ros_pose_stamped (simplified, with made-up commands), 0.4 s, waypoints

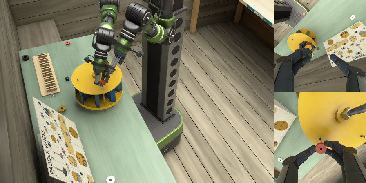R 429 158 220, -1 0 -100, -89 -46 1, 18, tips 0 -18 144, 12 18 145, -12 17 145. L 446 301 429, 17 -29 -94, 87 50 0, 51, tips 0 35 145, 12 -34 146, -12 -33 147. Base. Camera 978 1082 1230, -45 -54 -71, -77 64 -1
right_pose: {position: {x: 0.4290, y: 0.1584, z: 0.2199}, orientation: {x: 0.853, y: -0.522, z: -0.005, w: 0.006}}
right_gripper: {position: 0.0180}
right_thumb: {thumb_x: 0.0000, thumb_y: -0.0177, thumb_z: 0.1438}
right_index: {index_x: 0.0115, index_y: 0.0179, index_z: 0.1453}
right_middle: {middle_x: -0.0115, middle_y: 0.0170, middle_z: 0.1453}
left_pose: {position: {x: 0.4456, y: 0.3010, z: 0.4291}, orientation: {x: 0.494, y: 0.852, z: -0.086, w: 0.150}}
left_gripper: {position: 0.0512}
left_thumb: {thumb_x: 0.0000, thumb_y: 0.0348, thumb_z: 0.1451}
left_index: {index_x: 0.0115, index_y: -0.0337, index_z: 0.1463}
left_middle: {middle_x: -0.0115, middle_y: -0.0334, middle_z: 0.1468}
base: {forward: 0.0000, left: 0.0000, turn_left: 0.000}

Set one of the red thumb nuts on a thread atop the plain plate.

right_pose: {position: {x: 0.4313, y: 0.1519, z: 0.2059}, orientation: {x: 0.853, y: -0.522, z: -0.006, w: 0.007}}
right_gripper: {position: 0.0035}
right_thumb: {thumb_x: 0.0000, thumb_y: -0.0026, thumb_z: 0.1378}
right_index: {index_x: 0.0115, index_y: 0.0055, index_z: 0.1412}
right_middle: {middle_x: -0.0115, middle_y: 0.0035, middle_z: 0.1404}
left_pose: {position: {x: 0.4456, y: 0.3007, z: 0.4292}, orientation: {x: 0.494, y: 0.852, z: -0.086, w: 0.150}}
left_gripper: {position: 0.0520}
left_thumb: {thumb_x: 0.0000, thumb_y: 0.0347, thumb_z: 0.1451}
left_index: {index_x: 0.0115, index_y: -0.0340, index_z: 0.1464}
left_middle: {middle_x: -0.0115, middle_y: -0.0340, middle_z: 0.1469}
base: {forward: 0.0000, left: 0.0001, turn_left: 0.000}
